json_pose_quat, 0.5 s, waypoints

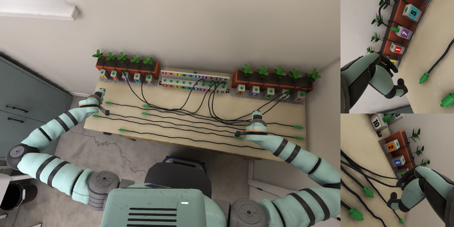R 446 -333 90, 2 -37 -93, 100 -1 2, 11, tips 14 23 91, 14 56 92, 6 36 62. L 454 489 91, 3 37 -93, -100 1 -2, 10, tips 15 -23 90, 14 -55 91, 6 -36 62. Base. Camera 195 -36 940, 25 15 -96, 18 -98 -10
{"right": {"position": [0.446, -0.333, 0.090], "rotation": [0.142, 0.700, 0.688, -0.127], "gripper": 0.011, "thumb": [0.014, 0.023, 0.091], "index": [0.014, 0.056, 0.092], "middle": [0.006, 0.036, 0.062]}, "left": {"position": [0.454, 0.489, 0.091], "rotation": [0.144, -0.692, 0.696, 0.125], "gripper": 0.010, "thumb": [0.015, -0.023, 0.090], "index": [0.014, -0.055, 0.091], "middle": [0.006, -0.036, 0.062]}, "base": [0.000, 0.000, 0.000]}

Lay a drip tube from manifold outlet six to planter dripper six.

{"right": {"position": [0.447, -0.332, 0.037], "rotation": [0.145, 0.700, 0.688, -0.125]}, "left": {"position": [0.454, 0.490, 0.038], "rotation": [0.148, -0.693, 0.695, 0.123], "middle": [0.005, -0.036, 0.062]}}
